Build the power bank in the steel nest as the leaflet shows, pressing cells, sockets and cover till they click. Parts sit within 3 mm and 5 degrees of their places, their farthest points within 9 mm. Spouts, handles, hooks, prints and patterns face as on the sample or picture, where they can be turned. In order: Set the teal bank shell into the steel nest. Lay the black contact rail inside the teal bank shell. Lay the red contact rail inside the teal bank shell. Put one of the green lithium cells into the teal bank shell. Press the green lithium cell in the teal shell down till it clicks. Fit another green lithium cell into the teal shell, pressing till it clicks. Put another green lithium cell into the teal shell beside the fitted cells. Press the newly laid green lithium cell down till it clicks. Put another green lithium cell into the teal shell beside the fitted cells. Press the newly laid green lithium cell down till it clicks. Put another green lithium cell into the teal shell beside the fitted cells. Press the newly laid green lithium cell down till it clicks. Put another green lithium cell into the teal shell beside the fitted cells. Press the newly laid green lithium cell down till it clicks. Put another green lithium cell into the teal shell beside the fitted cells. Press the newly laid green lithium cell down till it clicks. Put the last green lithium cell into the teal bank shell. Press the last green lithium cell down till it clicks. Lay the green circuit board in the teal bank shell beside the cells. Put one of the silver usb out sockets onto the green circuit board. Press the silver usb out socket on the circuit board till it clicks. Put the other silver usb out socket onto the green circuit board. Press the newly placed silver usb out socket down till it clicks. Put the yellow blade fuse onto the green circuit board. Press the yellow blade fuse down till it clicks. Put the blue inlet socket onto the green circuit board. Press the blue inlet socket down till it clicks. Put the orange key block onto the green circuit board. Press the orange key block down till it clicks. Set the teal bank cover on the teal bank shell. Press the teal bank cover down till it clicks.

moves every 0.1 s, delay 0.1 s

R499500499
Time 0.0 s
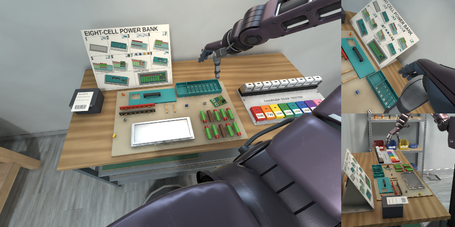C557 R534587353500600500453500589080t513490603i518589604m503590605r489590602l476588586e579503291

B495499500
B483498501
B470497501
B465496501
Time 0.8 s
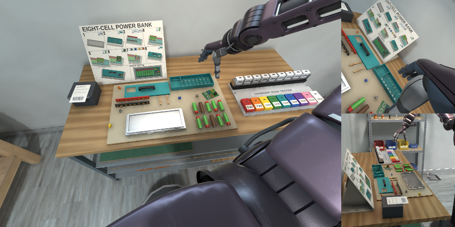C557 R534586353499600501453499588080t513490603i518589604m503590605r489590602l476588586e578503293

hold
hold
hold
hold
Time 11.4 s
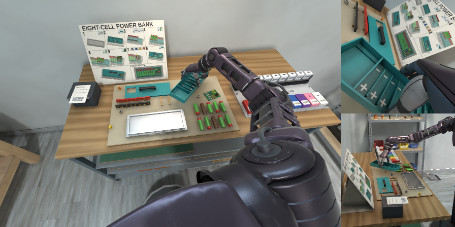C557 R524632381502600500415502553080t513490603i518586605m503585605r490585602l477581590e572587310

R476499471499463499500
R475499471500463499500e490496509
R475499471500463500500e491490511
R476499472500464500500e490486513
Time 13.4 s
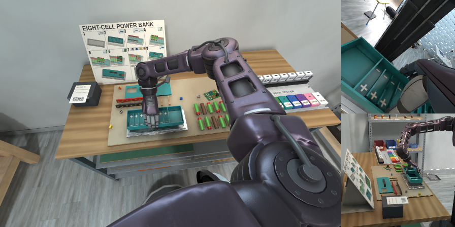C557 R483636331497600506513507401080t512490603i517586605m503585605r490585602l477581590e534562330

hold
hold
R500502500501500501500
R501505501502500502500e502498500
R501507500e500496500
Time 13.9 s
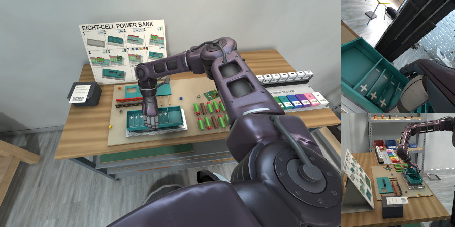C557 R483637331496600507513507401080t512490603i518587605m504585606r490585602l477581590e533562330

R500507499e497498500
R499505499e497500500
R500503499
R501501499
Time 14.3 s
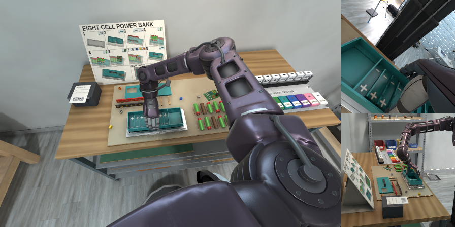C557 R483640332495600508513508401080t512490603i518587605m504585606r490585602l477581590e532562330

R502500499
R501500499500500499500
R500501498501500497500
R499501497t500529503m500488500r500493501
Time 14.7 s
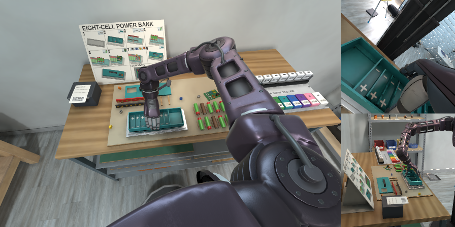C557 R484640332495600508513508401080t512490603i518587605m504585606r490585602l477581590e532562330

R500500496499500499500
R500500497497500500500
R500501499495500499500e494502499
R499502500495500499500
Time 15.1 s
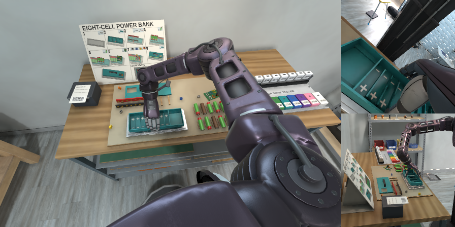C557 R484641331497600507513507401080t512490603i518586605m504585606r490585602l477581590e531563330

R498503500496500499500e491501499
R498503500e494501499
R499502500e495501500
hold
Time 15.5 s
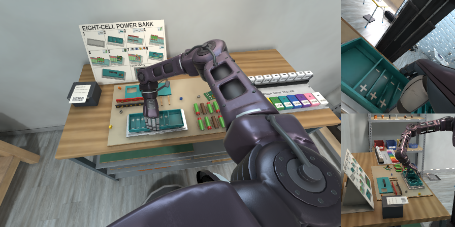C557 R483642331499600501513501401080t513490603i518586605m504585606r490585602l477581590e528563329

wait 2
Rt500515503i500493501m500495500r500497501l500501500
Rt500499500i500499500m500499500r500500501l500501500
Rt500498499i500502499m500502500r500502500l500502499
Rt500497499i500504499m500504500r500504500l500503498
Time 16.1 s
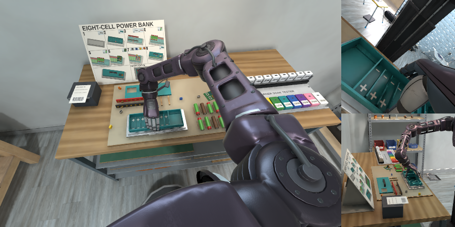C557 R484643331499600501513501401080t513489603i518586605m504585605r490585603l477581589e527564329

Rt500493497i500510495m500511497r500511496l500511494
Rt500492495i500510495m500511495r500511495l499514491
Rt500495497i500506496
Rt500500499
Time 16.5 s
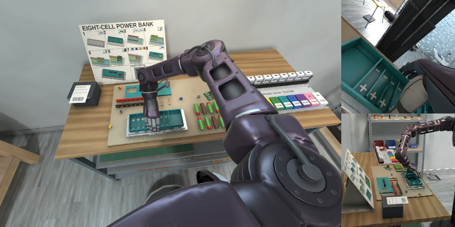C557 R483643331499600501513501401080t513481600i518595601m504595603r490595600l477589585e527564329

hold
hold
hold
hold
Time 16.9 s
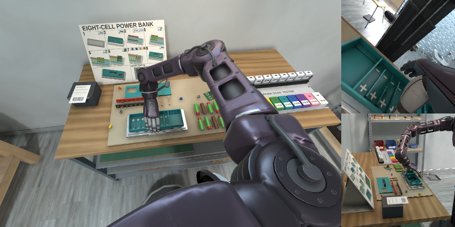C557 R483643331499600501513501401080t513482599i518597599m504598601r490598598l476594581e527564329

R500496499
R500491499
R499484499
R499477499e505484502
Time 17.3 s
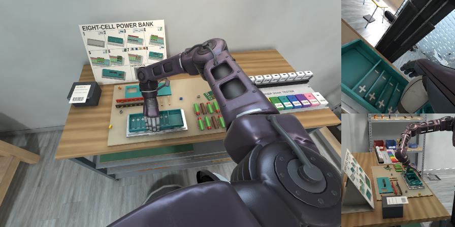C557 R484641331499600501513501401080t513481599i518597599m504598601r490598598l476594581e528563329

R500477499e503480502
R500481499e502481501
R500488499e499489501
R499493499
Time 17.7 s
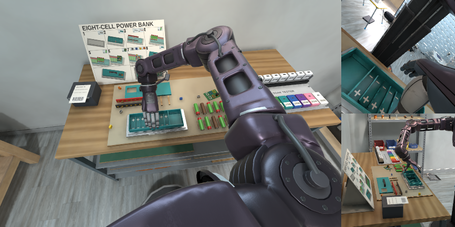C557 R483633332498600501513501401080t513481599i518597599m504598601r490598598l476594581e529556330

hold
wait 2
R500500498
Rt500502501i501498502m500499501r500493502l500499500
Rt500505503i501495504m501496503r500466501l501483508
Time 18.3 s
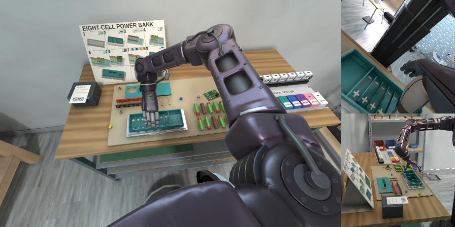C557 R484632331499600501513501401080t513482599i518597600m504598601r490597598l476594581e529555330

Rt500507504i502493504m501493504r501443483l504453503
Rt500506503m501493503r501447461l506442479
Rt500504502i501496502m501495502r500470458l504458462
Rr501491477l502484467
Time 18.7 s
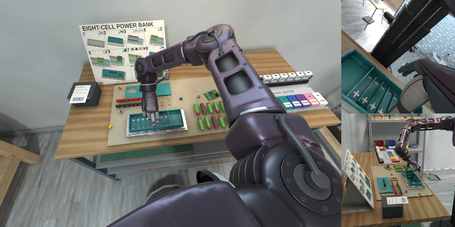C557 R484632331499600501513501401080t513488603i520590604m505590605r490535565l482534567e529555330

Rr501499491l500498486
Rr500501497
R498499500500503500500t500512501i500488501m500488500r500501497l501501497
R496500502500508500500
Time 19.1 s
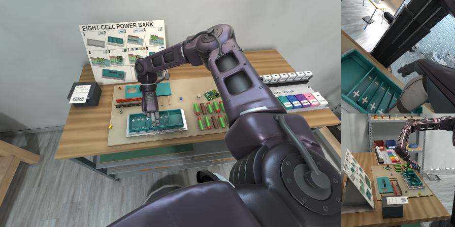C557 R484632331499600501513501401080t513490603i520589605m505589605r491534557l482532553e529555330

R494500504500517500500t500513501i500488500m500488500
R491500506500526500500t500512500i500489500m500488500
R489500508500532500500t500513500i500488500m500488500e512500500
R487501509500535500500t500512500i500488500m500488500e513503500
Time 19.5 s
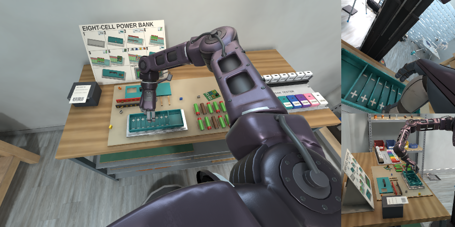C557 R481632334499600501486501401053t513506605i520571606m505572605r492534555l482533550e531556330

R487501510500537500500t500511500i500488500m500488500e519506499
R487501509500537500500t500510500i500489500m500488500e523510498
R487500510500538500500t500509500i500494500m500495500e521506498
R486500510500538501500t500503500i500496500m500495500e515499499
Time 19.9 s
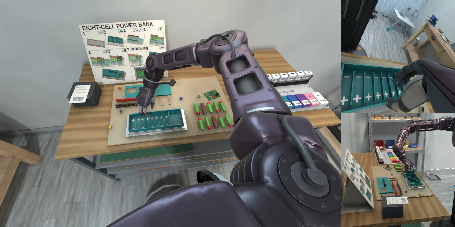C557 R476633338500600501440501420025t513520605i520557606m505557605r492534555l482533550e537558330

R486500510500537501500t500504500
R487501509500537500500t501508498i499494499m500495499r500500499
R487501509500537500500t500502500i500499500m500499500r500499500e506492500
R487501510500538500500e499488501
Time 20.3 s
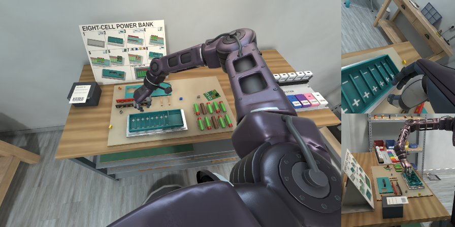C557 R471634342501600501409501460014t513526604i520552605m505553605r492534555l482533550e542557330

R487500510501537500500r500500501e492481501
R486500508501535500500i500501500
R488500507500531501500e463461499
R492499505500521501500e468471498
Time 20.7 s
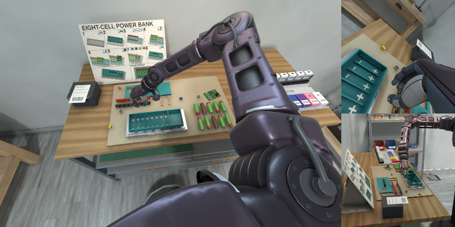C557 R465634346501600501400501507017t513524605i520554606m505554605r492534556l482533550e538549330

Re485486498
R500499499499503500500
hold
hold
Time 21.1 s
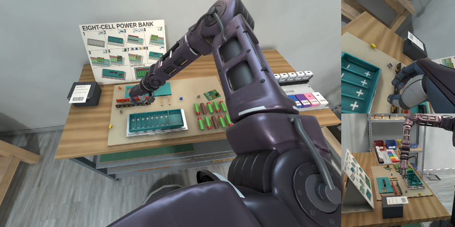C557 R464634347501600500402501521017t513524605i520554605m505554605r492534556l482533550e530541330

hold
hold
R499500499
hold
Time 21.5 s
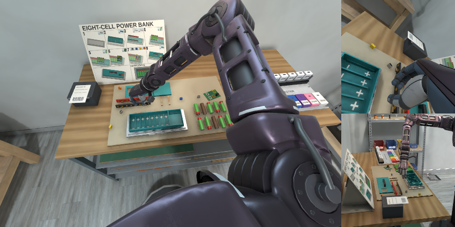C557 R464634347501600500402501521017t513524605i520554605m505554605r492534556l482533550e531542330

R499500500500504500500e499500500
R497500500500507500500e506507501
R494500500500511500500
R493500504500519500500
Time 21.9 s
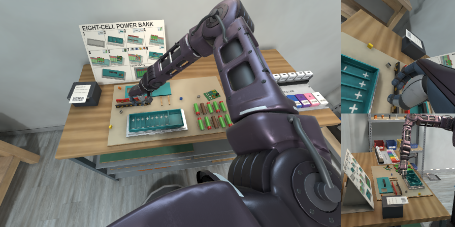C557 R464634348501600500404501527017t513524605i520554605m505554605r492534556l482533550e531543330

R492500509501527500500
R489500511501532501500
R487500510501535501500e492523499
R487500509501535500500e483517499
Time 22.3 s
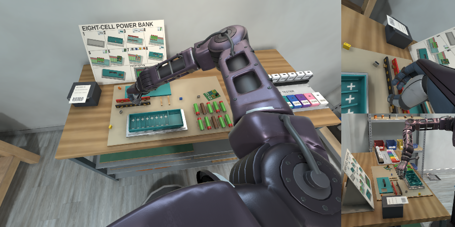C557 R460634351500600500420501560017t513524605i520554605m505554605r492534556l482533550e537555330

R487500509501535500500e475511499
R487501509501535500500
R488503509501535500500
R489509507500532500500
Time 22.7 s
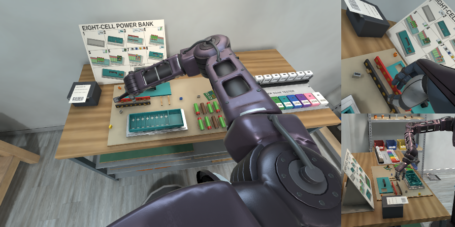C557 R455634355500600500457500590017t513524605i520554605m505554605r492534556l482533550e528561330

R491515505500526500500
R494518503501516500500
R497516501501507500500
R500509500
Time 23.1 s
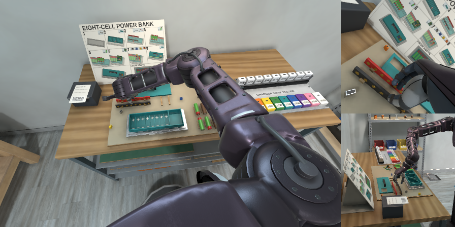C557 R452641358500600500487500599017t513524605i520554605m505554605r492534556l482533550e517568327

R500503499
hold
hold
R500504498e499500499
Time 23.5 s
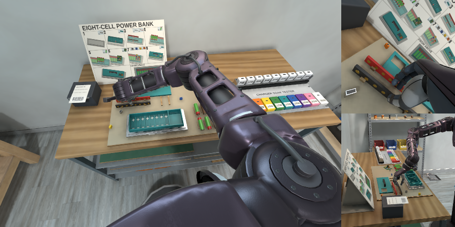C557 R452642358500600500487500599017t513524605i520554605m505554605r492534556l482533550e517569326

R500509498e498502498
R500511498
R500509499
R499506499
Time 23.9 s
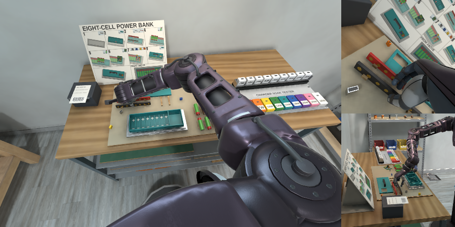C557 R452646358500600500487500599017t513524605i520554605m505554605r492534556l482533550e516571326

hold
hold
hold
Rt500506500i500495500m500495500
hold
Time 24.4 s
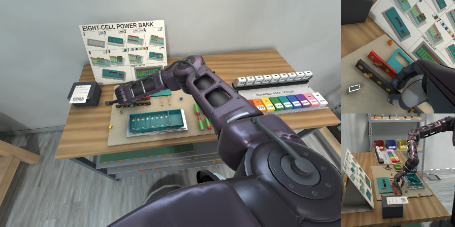C557 R452647358500600500487500599017t513525605i520554605m505554605r492534556l482533550e515572325

Rt500506500i500494500m500495500
Rt500506500i500494500m500495500
Rt500505500i500494500m500495500
Rt500501500i500496500m500494500
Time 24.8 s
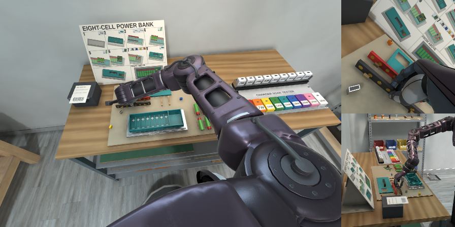C557 R452647358500600500487500599004t513531605i520547606m505547606r492534556l482533550e515572325

Rt500506498i499497499m500498499r500500499
Rt501513495i499495497m500496497r500500498l500500499
Rt502519493i498493497m499495496r500500497l500500498
R500499498t502517493m499493496
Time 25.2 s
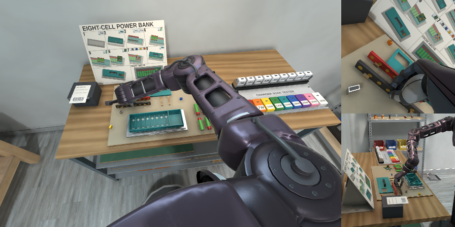C557 R452647358500600500487500599002t513532605i520546606m506547606r492534555l482533549e515572325

Ri498492497r500500498l501500498
Rt502515494i498491496r500500498l501500498
Rr500500498
hold
R499495499r500500498l500500498
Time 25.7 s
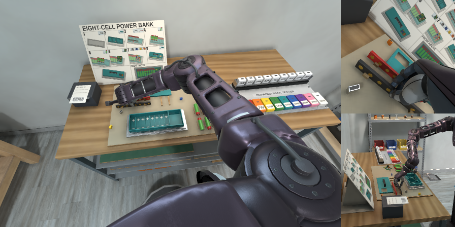C557 R452647358500600500487500599001t513533604i520547606m505547605r492534552l483533546e515572325

R499488499
R501477497
R505467492r500501498l500501499
R511465483e517477508
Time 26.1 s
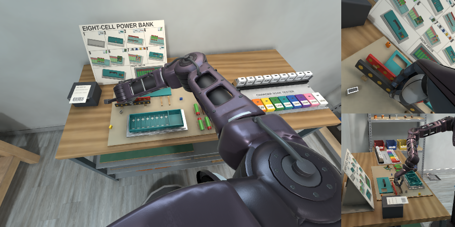C557 R453641357500600500487500599001t513533604i520547605m505547605r492533550l482533545e518567327

R518473471500500499500e517474507
R525484462500500498500e515469506
R528493458r500501499l500501499e509468504
R530498456500500498500e504473502
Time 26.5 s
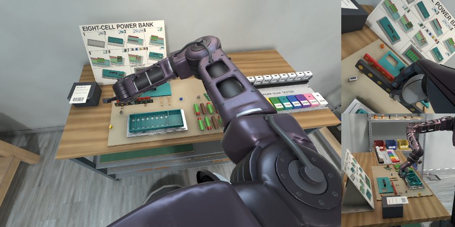C557 R459632348501600501487499599001t513533604i520546605m505547605r492534548l482534544e523559329

R530500455500500498500
R529500456500500497500
R527500460r499501499
R521503468e475470495
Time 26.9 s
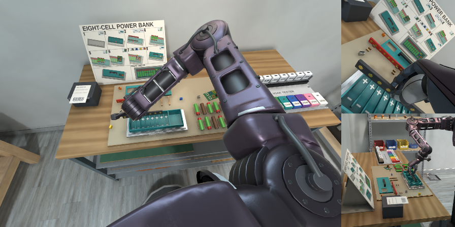C557 R471632331503600502486499599001t513533604i520546605m505547605r492535548l482535543e526553330

R513507479e474476495
R506508489
R503505495499500499500
hold
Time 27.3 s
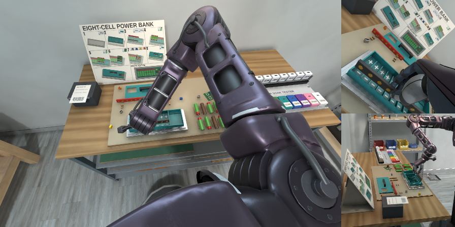C557 R477633322504600501486499599001t513533604i520546605m505547605r491536547l482535543e520546329

hold
hold
hold
hold
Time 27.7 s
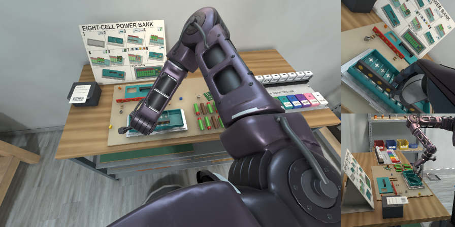C557 R477634322504600501486500599001t513533604i520546605m505547605r491536547l482535543e520546329

R499500500
R499501500
hold
hold
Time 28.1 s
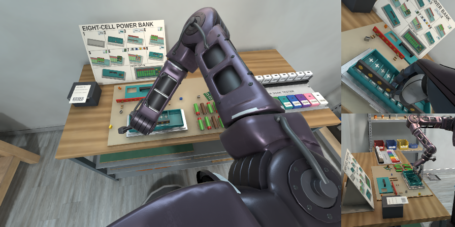C557 R477634322504600501486500599001t513533604i520546605m505547605r491536547l482535543e520546329

hold
R500501499502501499500
R499504499503501499500
R499507498503501500500
R499509498
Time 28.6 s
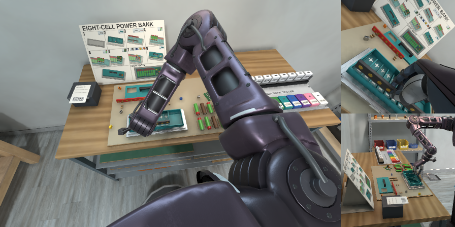C557 R477635322505600503487498599001t513533604i520546605m505547605r491536547l482535543e518547329

R500506499501500500500
R499503499
R497501499
R496500498e495498499
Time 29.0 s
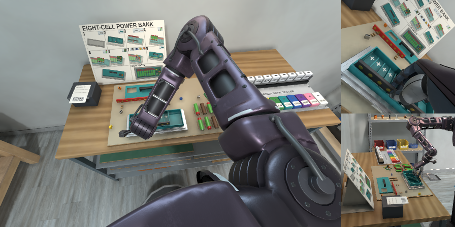C557 R476638322505600504487496599001t513533604i520546605m505547605r491536547l482535543e517550329

R497501498500500501500t501514495m500492496
R499501498500500502500
R500502498499500503500
R500502498499500503500
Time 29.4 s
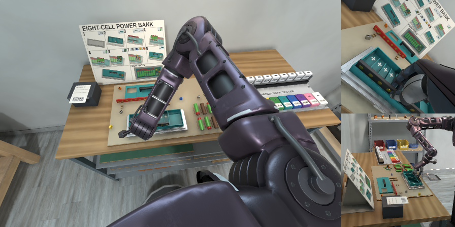C557 R476638322503600504487496599001t512532605i520546605m506546605r491536547l482535543e516550328

R500502498
R500502498
R500502498
hold
